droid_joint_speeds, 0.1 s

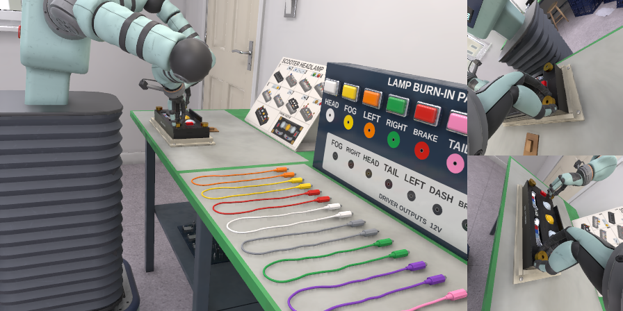R joints 60 58 -78 135 51 -65 67, 347 -76 69, 0 -1 -100, 62 78 -1, 17, tips 12 25 104, 18 53 105, 3 55 105. L joints 102 44 -127 81 -46 77 24, 440 177 68, 0 0 -100, 89 46 0, 16, tips 14 -25 104, 18 -52 104, 3 -54 105. Torso joints 246. Base. Camera 14 -1279 381, 39 87 -31, 92 -39 7

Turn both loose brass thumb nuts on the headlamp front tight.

[-0.26, -0.42, 0.17, 0.16, -0.01, -1.57, 1.79, 0.98, 0.000, 0.000, 0.000, 0.000, 0.000, 0.000, 0.000, 0.000, 0.000, 0.05, -0.35, 0.06, -0.15, -0.88, 0.68, -1.13, 0.98, 0.000, 0.000, 0.000, 0.000, 0.000, 0.000, 0.000, 0.000, 0.000, -0.003, 0.000, 0.000, 0.00]
